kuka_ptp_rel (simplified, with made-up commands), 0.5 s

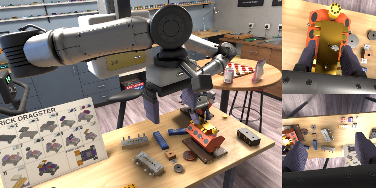R joints 100 28 -89 80 -82 97 -128, 603 -148 432, 0 0 -100, 0 -100 0, 94. L joints 54 55 -94 134 16 -76 84, 394 196 150, 57 -6 -82, -12 -99 0, 50. Torso joints 575. Base. Camera 889 -380 645, -79 43 -43, 51 85 -8

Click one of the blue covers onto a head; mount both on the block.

R: PTP_REL {A1 0.04, A2 0.02, A3 0.01, A4 -0.02, A5 0.01, A6 0.05, A7 -0.04}
L: PTP_REL {A1 6.86, A2 -5.04, A3 2.25, A4 3.10, A5 26.54, A6 -10.08, A7 -4.63}
L: GRIP(45.5)
